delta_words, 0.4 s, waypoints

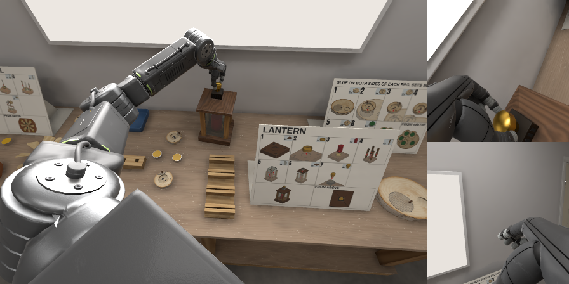R 452 -40 144, -31 62 72, 73 -33 60, 81, tips 13 -10 103, 18 89 104, 3 89 105, -11 90 102, -24 88 86. L 16 438 635, -3 100 0, -56 -2 -83, 16, tips 15 -19 104, 13 -57 106, 5 -38 58, -8 -35 52, -18 -33 47. Base. Head 39 51. Camera 706, 0 78 63, 100 0 0

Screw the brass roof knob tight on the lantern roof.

R right 0 tipaway 0 L right 0 close 16t496487498i504513497m500500500r500500500l501500499 B500500500 E500500
